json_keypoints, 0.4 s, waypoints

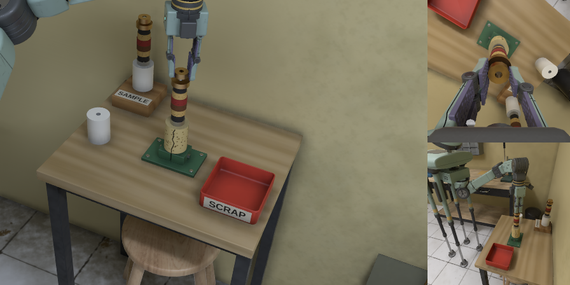R 772 -66 264, 0 0 -100, -72 69 0, 30. Camera -56 -686 920, 66 41 -64, 59 -80 10
{"arm": {"points": [772.6, -66.4, 383.8, 790.3, -83.4, 263.7, 754.2, -48.9, 263.8]}}

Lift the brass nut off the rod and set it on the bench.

{"arm": {"points": [772.4, -66.4, 392.7, 787.1, -80.5, 272.6, 757.1, -51.7, 272.8]}}
